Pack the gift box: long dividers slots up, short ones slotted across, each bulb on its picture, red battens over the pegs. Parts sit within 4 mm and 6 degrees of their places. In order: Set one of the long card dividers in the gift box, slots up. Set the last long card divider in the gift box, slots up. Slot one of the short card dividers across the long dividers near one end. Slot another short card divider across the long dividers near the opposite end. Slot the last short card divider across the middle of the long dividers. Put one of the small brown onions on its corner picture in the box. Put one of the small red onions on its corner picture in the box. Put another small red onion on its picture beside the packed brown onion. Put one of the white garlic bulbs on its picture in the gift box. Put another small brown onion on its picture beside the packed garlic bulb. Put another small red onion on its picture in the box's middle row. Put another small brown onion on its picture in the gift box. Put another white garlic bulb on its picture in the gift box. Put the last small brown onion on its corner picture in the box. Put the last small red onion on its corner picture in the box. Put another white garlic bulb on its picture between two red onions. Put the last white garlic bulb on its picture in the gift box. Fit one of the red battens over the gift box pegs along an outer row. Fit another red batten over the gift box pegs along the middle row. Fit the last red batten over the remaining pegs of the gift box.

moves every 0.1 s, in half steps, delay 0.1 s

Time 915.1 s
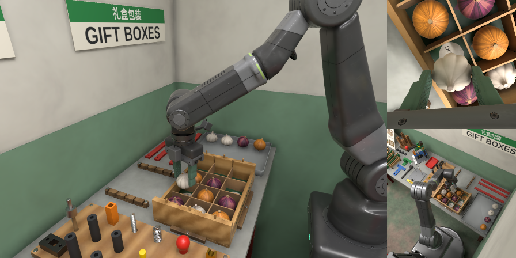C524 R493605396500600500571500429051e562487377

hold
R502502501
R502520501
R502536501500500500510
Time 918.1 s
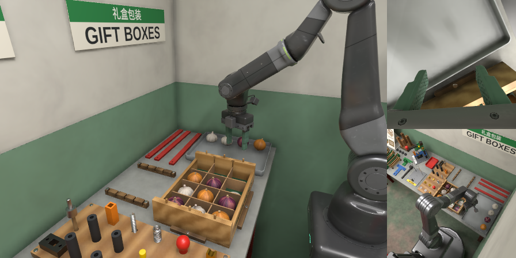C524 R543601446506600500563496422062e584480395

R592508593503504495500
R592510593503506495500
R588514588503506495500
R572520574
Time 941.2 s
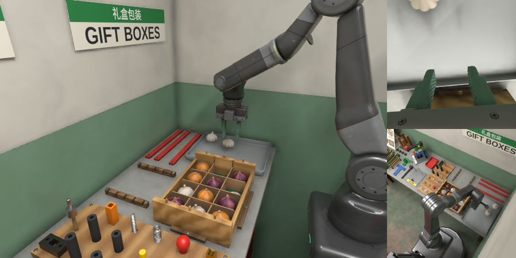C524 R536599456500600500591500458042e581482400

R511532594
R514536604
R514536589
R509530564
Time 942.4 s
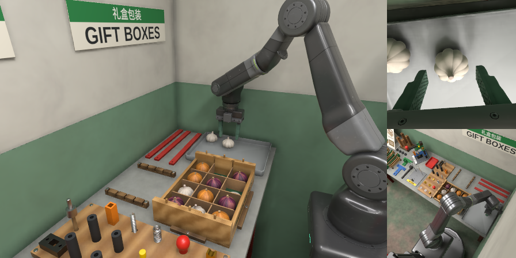C524 R539612483500600500591500458063e573493421

R501536498
R501520498
hold
hold
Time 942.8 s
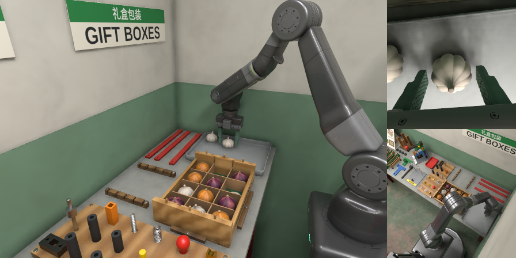C524 R539619483500600500591500458063e570496424

R501498498501500502495
hold
hold
hold
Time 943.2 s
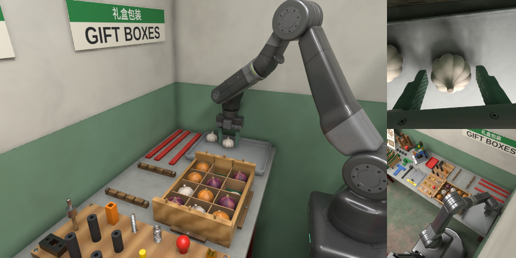C524 R539619483500600500591500458063e570496424

hold
R501498498500500500495
hold
R499498498500500500495
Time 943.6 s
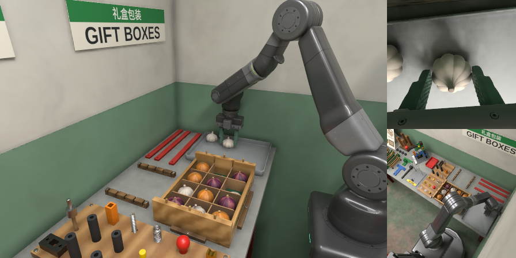C524 R539619483500600500591500458053e570496424

hold
R501498498500500500495
hold
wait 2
R502472499
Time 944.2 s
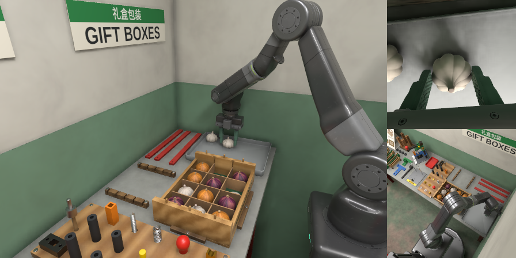C524 R539619483500600500591500458051e570496424

R501446496
R500438477
R496442454
R494450425
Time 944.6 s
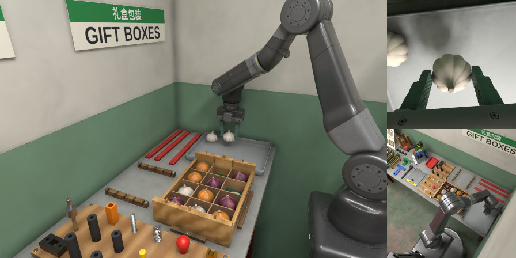C524 R538608480500600500591500458051e574492419

R491458399
R490468387
R491476384
R493482384
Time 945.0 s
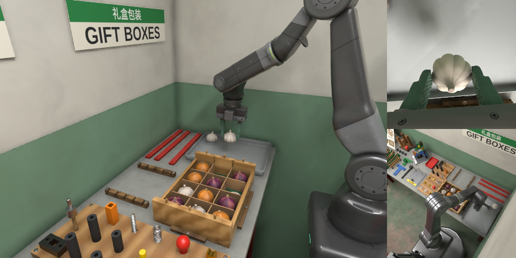C524 R536600458500600500591500458051e580483404

R491486384
R491490384
R491494382
R491500382
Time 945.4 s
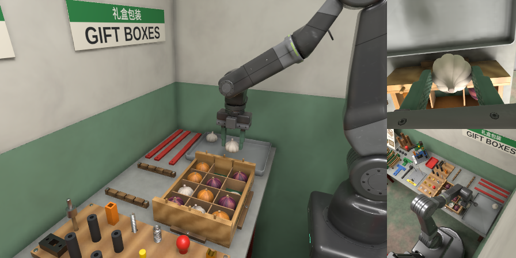C524 R534597433500600501591500458051e587478390

R489504383
R489512385
R491522392
R493532421
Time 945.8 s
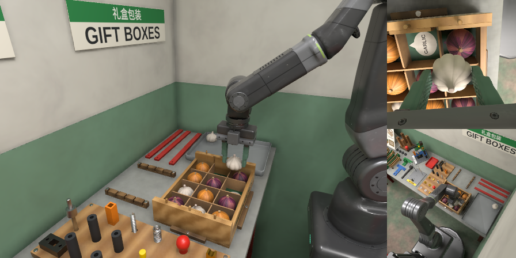C524 R532599407500600501591500458051e592476380

R495534452
R498522478
R498508494
hold
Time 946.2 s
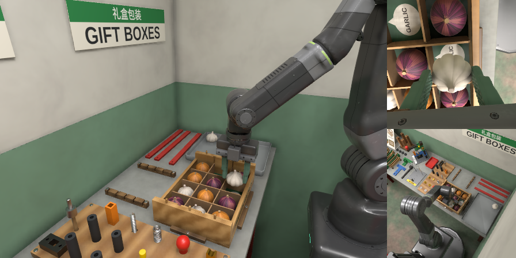C524 R531605398500600500591500458051e588477377

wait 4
R500500500
hold
hold
hold
R501518502
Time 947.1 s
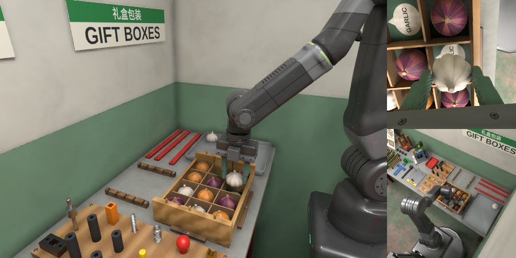C524 R531605398500600500591500458051e588477377

R502536501500500500510
R502526499500500500506
R502508499
hold
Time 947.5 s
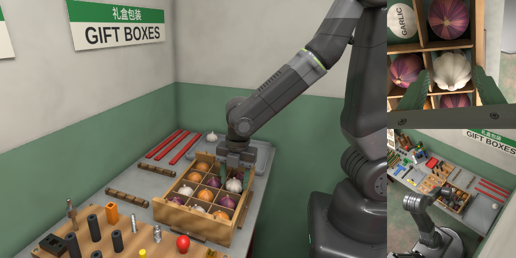C524 R531610398500600500591500458061e583478378

hold
hold
hold
hold
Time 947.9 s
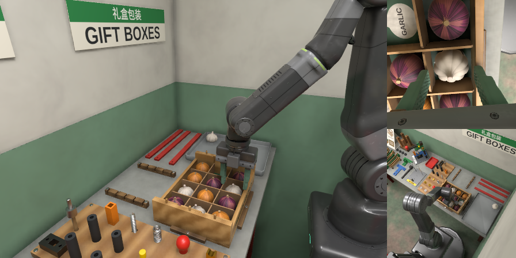C524 R531610398500600500591500458057e583478378

hold
hold
R500480506500502500505
R499462521500506500500
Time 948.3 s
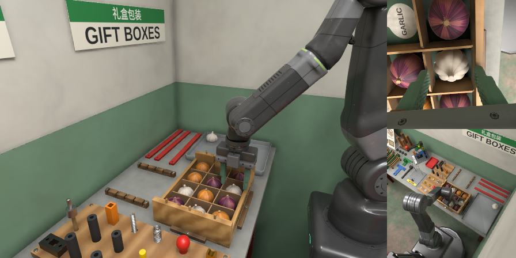C524 R531610398500600500591500458057e583478378

R497462557500514500500
R492472591500520500500
R491482612500524500500
R491490619500526500500
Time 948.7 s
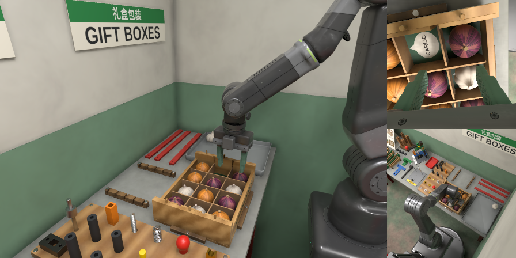C524 R529603413499600500585500447062e586477381

R489494621500528500500
R489498621502528499500
R489500621502528499500
R489502621502528499500
